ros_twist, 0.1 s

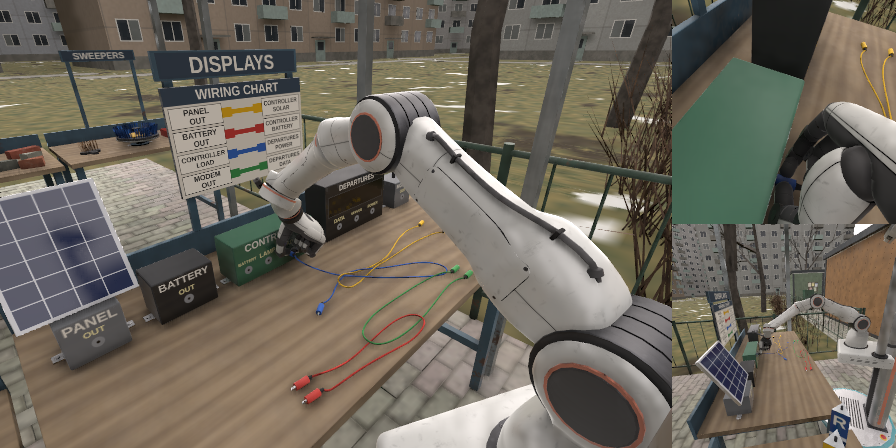R 836 177 34, 22 32 -92, 41 -89 -21, 0, tips 23 52 154, 26 80 157, 9 64 90, -15 61 80, -32 59 73. Base. Camera -84 318 594, 85 -27 -44, -30 -95 -1

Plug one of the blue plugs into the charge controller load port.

twist: {linear: {x: 0.010, y: 0.007, z: 0.000}, angular: {x: 0.00, y: 0.00, z: 0.00}}
gripper: {position: 0.000}
thumb: {thumb_x: 0.000, thumb_y: 0.000, thumb_z: 0.000}
index: {index_x: 0.000, index_y: 0.000, index_z: 0.000}
middle: {middle_x: 0.000, middle_y: 0.000, middle_z: 0.000}
ring: {ring_x: 0.000, ring_y: 0.000, ring_z: 0.000}
little: {little_x: 0.000, little_y: 0.000, little_z: 0.000}
cmd_vel: {linear: {x: 0.000, y: 0.000}, angular: {z: 0.00}}
